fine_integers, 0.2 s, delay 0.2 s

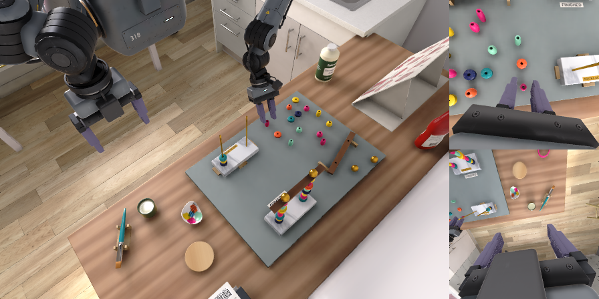R 530 -313 432, 0 0 -100, 0 -100 0, 94. L 508 149 64, 48 -13 -87, -26 -96 0, 30. Base. Camera 949 -357 894, -44 31 -84, 64 77 -6
53036,-31328,43186,31411,6,11,9400,50779,14852,6431,29401,-3947,7892,3005,0,0,0

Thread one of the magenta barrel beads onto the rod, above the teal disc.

53036,-31328,43188,31411,6,11,9400,50922,14819,4210,29403,-3950,7891,1305,-1,14,-1
